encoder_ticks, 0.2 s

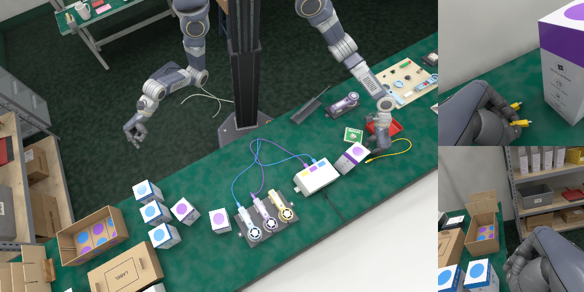R joints 89 13 -48 113 -1 -67 72, 419 -524 306, 71 -3 -71, -6 -100 -1, 0, tips 21 44 80, 17 46 124, 7 44 74, -10 40 66, -22 39 60. L joints 75 39 -68 44 79 -39 -32, 497 479 38, 10 -32 -94, -96 -30 0, 0, tips 15 -35 124, 19 -52 126, 5 -41 111, -10 -41 57, -22 -41 51. Torso joints 746. Base. Camera 873 -147 1111, -44 -5 -90, 12 99 -12
3065,2191,1497,3339,2033,1281,2870,0,21,44,80,17,46,124,7,44,74,-10,40,66,-22,39,60,2896,2497,1279,2549,2948,1602,1688,0,15,-35,124,19,-52,126,5,-41,111,-10,-41,57,-22,-41,51,746,0,0,2048

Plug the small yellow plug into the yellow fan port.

3066,2190,1498,3339,2034,1281,2869,0,21,44,80,17,48,125,7,44,74,-10,40,67,-23,39,60,2929,2495,1250,2604,2896,1587,1756,0,18,-52,118,20,-35,118,5,-41,111,-10,-41,57,-21,-41,51,746,0,0,2048
